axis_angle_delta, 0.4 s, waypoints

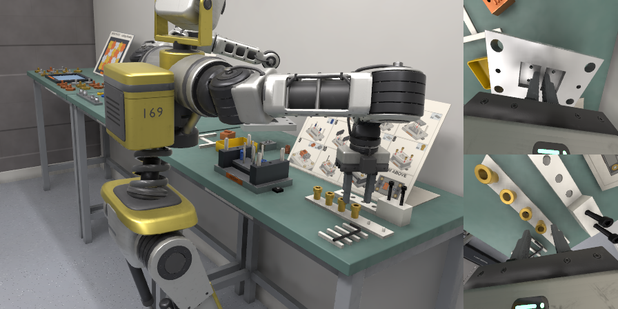R 369 -277 60, 0 0 -100, 90 -44 0, 41. L 511 295 101, 0 0 -100, 94 -35 0, 8. Base. Camera -422 -959 488, 51 80 -32, 85 -52 4

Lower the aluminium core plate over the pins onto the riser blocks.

right position: -0.1 0.0 0.0; rotation: 0.31 -0.95 0.03 0.1
left position: -8.5 -9.3 3.9; rotation: -0.01 0.00 -1.00 26.0; gripper: 0.0
base: 0.0 0.0 0.0
